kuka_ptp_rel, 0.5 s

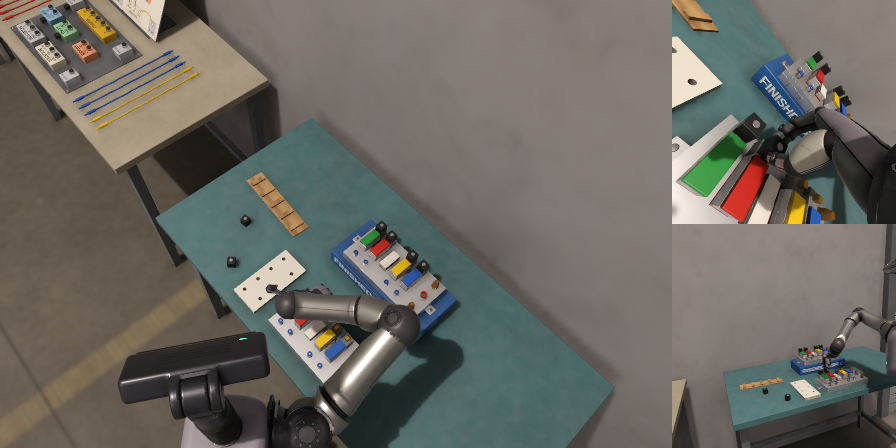R joints 117 46 50 129 -119 -87 132, 437 -166 937, 2 -2 -100, 68 -74 3, 18, tips 12 24 104, 20 54 106, 5 54 105, -8 36 46. Torso joints 793. Base. Camera -130 -182 2323, 51 -2 -86, 2 -100 4

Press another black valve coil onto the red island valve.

PTP_REL {A1 -1.52, A2 -0.68, A3 -0.97, A4 -0.66, A5 -1.57, A6 0.94, A7 1.16}
GRIP(3.0)
